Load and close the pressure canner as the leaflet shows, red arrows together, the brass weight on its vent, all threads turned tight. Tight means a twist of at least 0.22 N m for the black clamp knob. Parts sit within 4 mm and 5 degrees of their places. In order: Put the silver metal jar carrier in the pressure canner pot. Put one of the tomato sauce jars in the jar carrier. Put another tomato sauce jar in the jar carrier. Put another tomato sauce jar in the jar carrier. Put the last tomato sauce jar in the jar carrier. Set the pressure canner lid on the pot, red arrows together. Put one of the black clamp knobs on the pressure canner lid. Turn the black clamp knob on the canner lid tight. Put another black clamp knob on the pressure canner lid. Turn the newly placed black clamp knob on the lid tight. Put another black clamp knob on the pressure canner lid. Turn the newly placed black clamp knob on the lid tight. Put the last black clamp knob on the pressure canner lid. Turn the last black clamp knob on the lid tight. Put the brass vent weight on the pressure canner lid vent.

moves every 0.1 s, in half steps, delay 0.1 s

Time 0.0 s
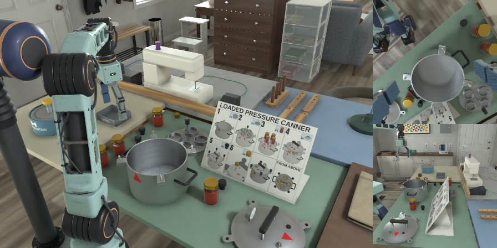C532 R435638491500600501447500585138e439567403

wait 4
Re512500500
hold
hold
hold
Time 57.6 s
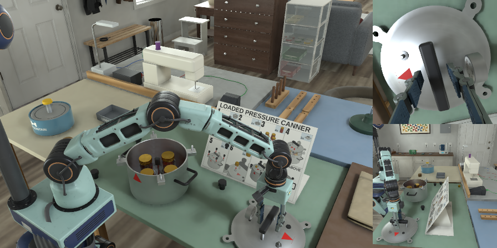C532 R564718435501600500418501557050e483612443

R500500500498500501462
hold
R500500500
hold
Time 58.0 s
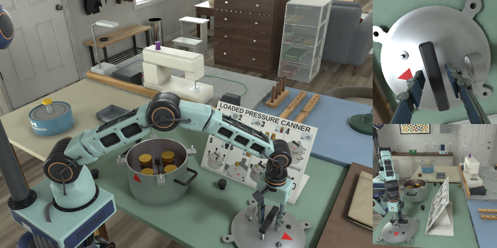C532 R564718435501600500418501557039e483613444

hold
hold
hold
hold
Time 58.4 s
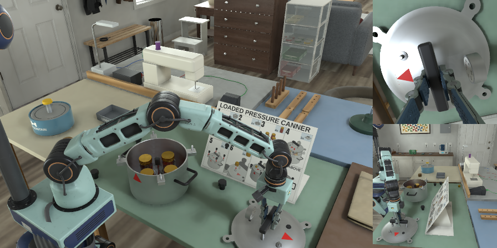C532 R564718435500600500418500557020e483613444

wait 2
R498484501
R491464508502504499500
R471436522502514499500
R451414535499522498500
R437402543500528500500
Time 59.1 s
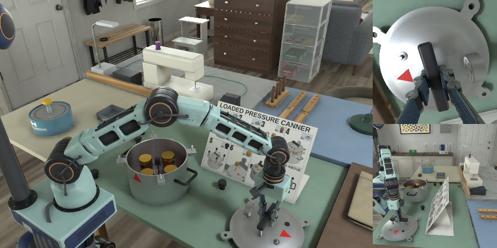C532 R561713437501600500421500561021e480607445

R433406544500532500500
R431412545500534500500
R428416547501536502500
R430418547503536501500
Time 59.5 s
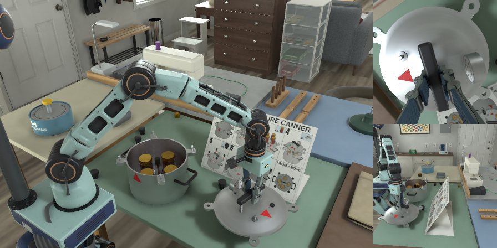C532 R547695447501600499438501578021e465590452

R429424546503536501500
R430428547501536502500
R430430550501536502500
R429432549500536500500
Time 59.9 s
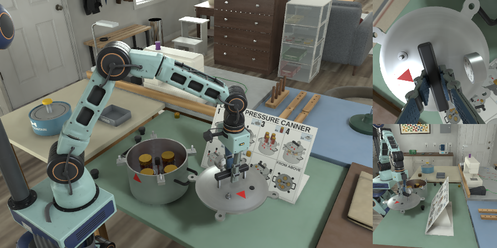C532 R532681457501600500462500593021e449578456

R428438547500536500500
R427442550501536502500
R425448553503536501500
R420452554502536499500
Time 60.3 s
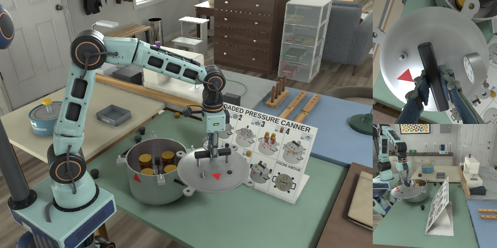C532 R516669468501600500490500599021e433571457

R418458555501536502500
R416468558501536502500
R412478560501536502500
R409488562501536502500
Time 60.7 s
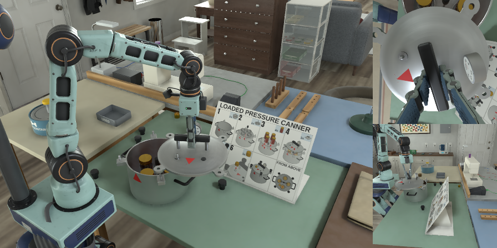C532 R499662480501600500518500598021e418566453

R409496562501534502500
R412510560501532502500
R417520556501530502500
R431524545501524502500
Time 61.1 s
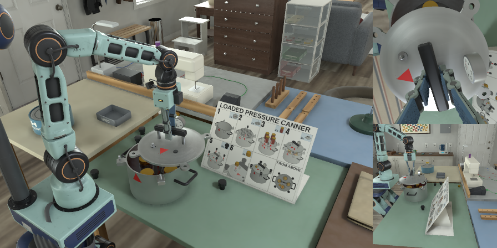C532 R482663493501600500541500591021e409565449

R445524537501518502500
R464522526501510502500
R479516515
R491504505
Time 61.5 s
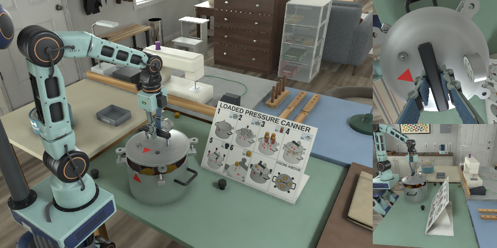C532 R467671503501600500556500583021e407565449

R498492501502500499500
hold
hold
R499492498
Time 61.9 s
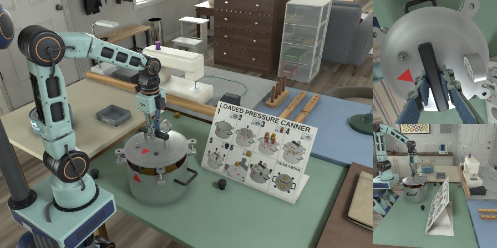C532 R466672504501600501556499583021e407565449

hold
R499492498500502500500
R497496499
R496498498
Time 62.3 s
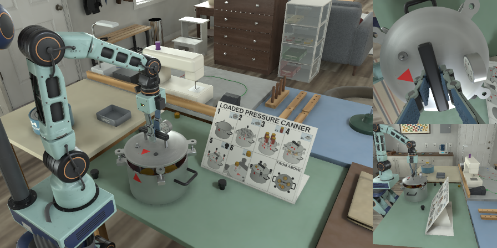C532 R466672503501600500557499582021e407565449

R497500499
R500498500
R500500500
R499502498
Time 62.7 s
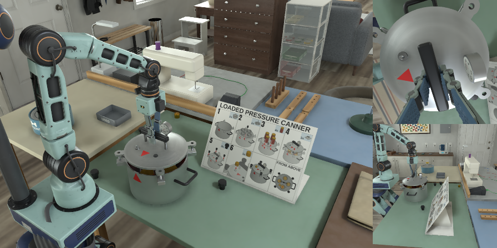C532 R466674503501600500557499582021e408565449

R499502498
R499502498
R500502500
R500502500
